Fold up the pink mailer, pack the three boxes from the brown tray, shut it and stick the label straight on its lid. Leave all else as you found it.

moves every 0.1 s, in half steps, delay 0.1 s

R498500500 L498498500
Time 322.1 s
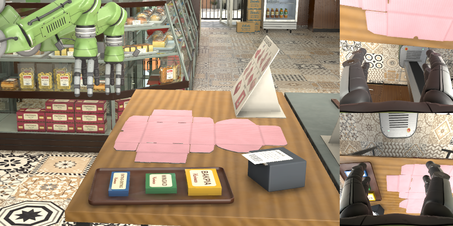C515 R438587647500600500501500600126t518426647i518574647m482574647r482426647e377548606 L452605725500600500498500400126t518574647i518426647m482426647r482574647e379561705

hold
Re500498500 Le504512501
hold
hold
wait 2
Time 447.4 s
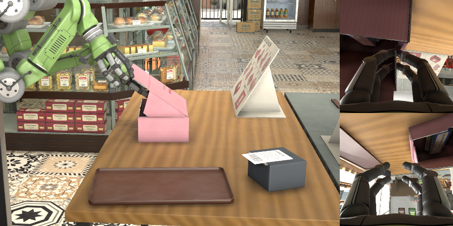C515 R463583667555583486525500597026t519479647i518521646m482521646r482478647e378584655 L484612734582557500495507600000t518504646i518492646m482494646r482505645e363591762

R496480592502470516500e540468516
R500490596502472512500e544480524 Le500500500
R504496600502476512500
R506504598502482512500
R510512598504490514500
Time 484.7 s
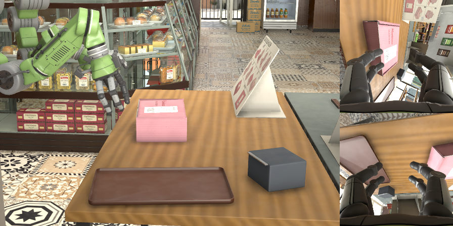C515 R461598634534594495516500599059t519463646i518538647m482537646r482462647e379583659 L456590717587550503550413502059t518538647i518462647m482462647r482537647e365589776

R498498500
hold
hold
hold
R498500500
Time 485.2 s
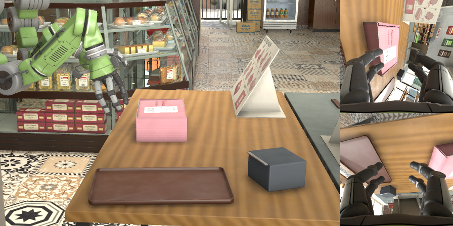C515 R461598634534594494516500599059t519463646i518538647m482537646r482462647e380583659 L456590718586550504550414502059t518538647i518462647m482462647r482537647e365589776

hold
hold
hold
hold
hold
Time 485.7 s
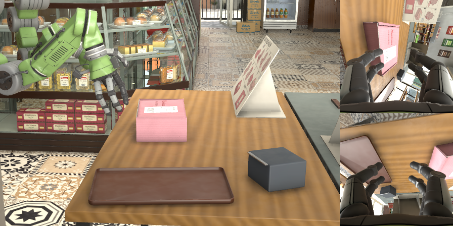C515 R461598634534594494517500599059t519463646i518538647m482537646r482462647e380583659 L456590717586550504550414502059t518538647i518462647m482462647r482537647e365589776

hold
hold
hold
hold
hold
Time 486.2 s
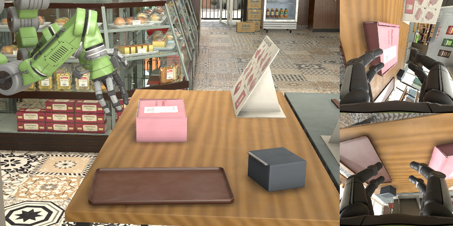C515 R461598634534594494517500599059t519463646i518538647m482537646r482462647e380583659 L456590717586550504550414502059t518538647i518462647m482462647r482537647e365589776

done
